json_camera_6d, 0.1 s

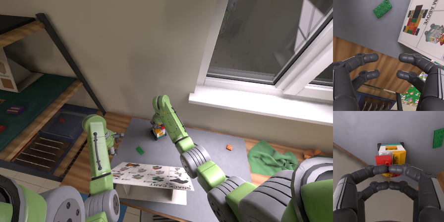R -45 91 847, -8 52 85, -87 38 -31, 1, tips 18 -9 130, 18 8 131, -18 6 129, -18 -6 130. L -306 210 730, 0 61 79, 14 78 -61, 34, tips 19 25 130, 18 -25 131, -18 -25 130, -18 24 130. Base. Camera 885, 0 -61 -79
{"right": {"position": [-0.045, 0.091, 0.847], "rotation": [0.486, 0.767, -0.418, -0.870, 0.382, -0.311], "gripper": 0.001, "thumb": [0.018, -0.009, 0.130], "index": [0.018, 0.008, 0.131], "middle": [-0.018, 0.006, 0.129], "ring": [-0.018, -0.006, 0.130]}, "left": {"position": [-0.306, 0.210, 0.730], "rotation": [0.990, -0.109, 0.087, 0.139, 0.782, -0.608], "gripper": 0.034, "thumb": [0.019, 0.025, 0.130], "index": [0.018, -0.025, 0.131], "middle": [-0.018, -0.025, 0.130], "ring": [-0.018, 0.024, 0.130]}, "base": [0.000, 0.000, 0.000]}

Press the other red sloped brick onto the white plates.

{"right": {"position": [-0.044, 0.097, 0.855], "rotation": [0.486, 0.767, -0.419, -0.870, 0.382, -0.311], "gripper": 0.000, "thumb": [0.018, -0.006, 0.128], "index": [0.018, 0.003, 0.128], "middle": [-0.018, 0.004, 0.128], "ring": [-0.018, -0.003, 0.128]}, "left": {"position": [-0.306, 0.210, 0.730], "rotation": [0.990, -0.109, 0.087, 0.139, 0.782, -0.608], "gripper": 0.034, "thumb": [0.019, 0.025, 0.131], "index": [0.018, -0.026, 0.130], "middle": [-0.018, -0.025, 0.130], "ring": [-0.018, 0.024, 0.130]}, "base": [0.000, 0.000, 0.000]}
